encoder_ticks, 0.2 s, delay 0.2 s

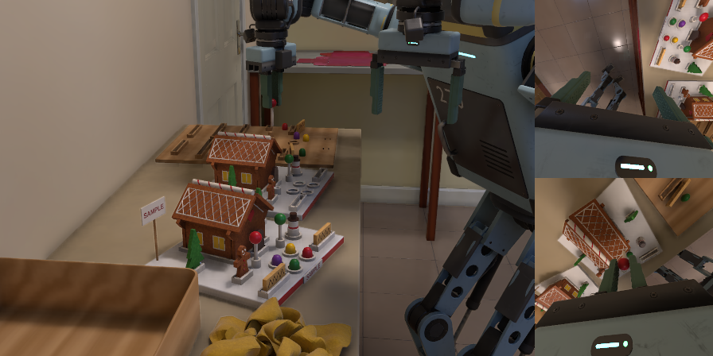R joints 134 38 -100 103 -74 90 125, 482 -170 193, 0 -1 -100, -88 -48 0, 20. L joints 148 58 -100 118 -65 98 -80, 401 272 265, 0 0 -100, 64 -77 0, 110. Torso joints 432. Base. Camera 920 1105 501, -30 -89 -34, -95 32 -1
3572,2479,914,3224,1205,3067,3473,20,3736,2709,907,3387,1306,3168,1133,110,432,0,0,2048

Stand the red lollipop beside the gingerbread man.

3536,2316,937,3105,1197,3057,3415,18,3735,2708,907,3387,1306,3167,1134,110,432,0,0,2048
